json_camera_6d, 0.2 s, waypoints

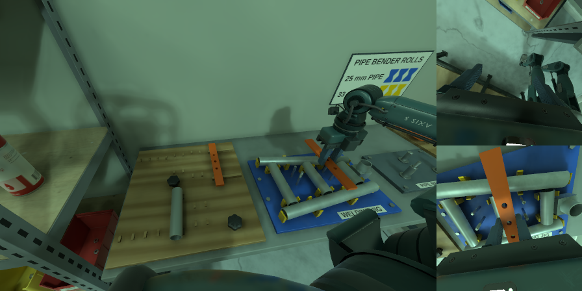R 352 47 547, 0 77 64, 99 -10 12, 28. L -454 305 127, 0 77 64, 88 -30 37, 110. Base. Head -24 40. Camera 490, 0 -77 -64
{"right": {"position": [0.352, 0.047, 0.547], "rotation": [-0.160, -0.635, 0.756, 0.987, -0.105, 0.121], "gripper": 0.028}, "left": {"position": [-0.454, 0.305, 0.127], "rotation": [-0.479, -0.565, 0.672, 0.878, -0.305, 0.369], "gripper": 0.110}, "base": [0.000, 0.000, 0.000], "head": [-0.417, 0.698]}

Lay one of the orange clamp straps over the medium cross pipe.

{"right": {"position": [0.382, 0.050, 0.543], "rotation": [-0.152, -0.630, 0.762, 0.988, -0.103, 0.112], "gripper": 0.019}, "left": {"position": [-0.453, 0.305, 0.127], "rotation": [-0.479, -0.565, 0.672, 0.878, -0.304, 0.369], "gripper": 0.110}, "base": [0.000, 0.000, 0.000], "head": [-0.404, 0.699]}
